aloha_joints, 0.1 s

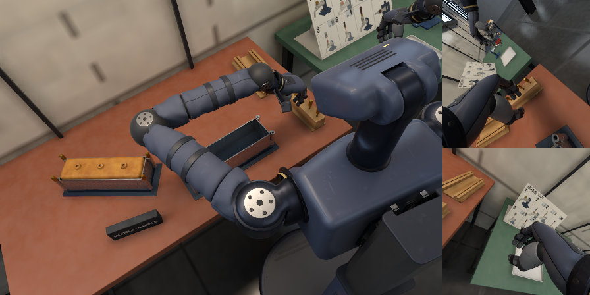R joints 93 91 -72 121 -98 77 -148, 446 -401 211, -1 0 -100, 100 0 -1, 21, tips 15 29 124, 21 65 125, 4 65 125, -13 65 122, -27 67 109. L joints 98 32 -91 121 87 -50 5, 405 -42 151, 13 -4 -99, -8 100 -5, 25, tips 15 -27 124, 23 -67 125, 6 -67 125, -10 -41 65, -22 -39 60. Torso joints 680. Base. Camera -178 318 946, 55 -10 -83, -37 -92 -13
[1.712, 0.551, -1.583, 2.106, 1.515, -0.878, 0.095, 0.26, 0.015, -0.027, 0.124, 0.023, -0.067, 0.125, 0.006, -0.067, 0.125, -0.010, -0.041, 0.065, -0.022, -0.039, 0.060, 1.624, 1.588, -1.252, 2.120, -1.707, 1.336, -2.588, 0.22, 0.015, 0.029, 0.124, 0.021, 0.065, 0.125, 0.004, 0.065, 0.125, -0.013, 0.065, 0.122, -0.027, 0.067, 0.109, 0.680, 0.000, 0.000, 0.000]

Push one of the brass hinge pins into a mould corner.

[1.707, 0.364, -1.586, 1.956, 1.594, -0.893, 0.073, 0.26, 0.015, -0.028, 0.124, 0.024, -0.067, 0.125, 0.006, -0.066, 0.125, -0.010, -0.040, 0.066, -0.021, -0.039, 0.060, 1.623, 1.590, -1.253, 2.120, -1.706, 1.332, -2.591, 0.22, 0.015, 0.029, 0.124, 0.021, 0.065, 0.125, 0.004, 0.065, 0.125, -0.013, 0.064, 0.121, -0.027, 0.067, 0.109, 0.681, 0.000, 0.000, 0.000]
